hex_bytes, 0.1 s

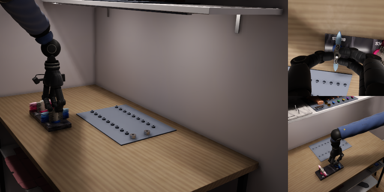R -357 463 1277, 4 100 -5, -62 6 78, 9, tips 0 -16 158, 15 16 160, -15 15 160. Base. Camera 534, 1 29 96, 100 -3 0

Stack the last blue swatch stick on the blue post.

800800800800800800FFF800800800800800800800800800800800800
